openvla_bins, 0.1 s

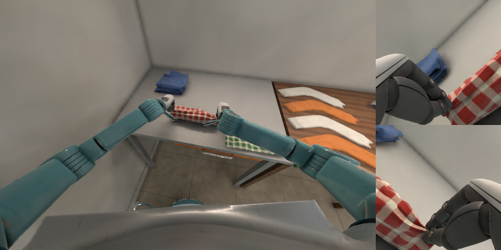R 158 -42 637, 6 33 94, 20 -93 31, 0, tips 15 38 125, 21 52 126, 7 53 126. L -86 -84 667, 6 33 94, -21 93 -31, 0, tips 13 -47 122, 21 -47 124, 4 -48 124. Base. Head -3 54. Camera 1396, 0 -58 -81

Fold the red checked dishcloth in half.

126 136 128 131 128 127 0 128 128 128 128 128 128 128 128 128 126 136 128 130 130 127 0 128 128 128 128 128 128 128 128 128 128 128 128 128 128
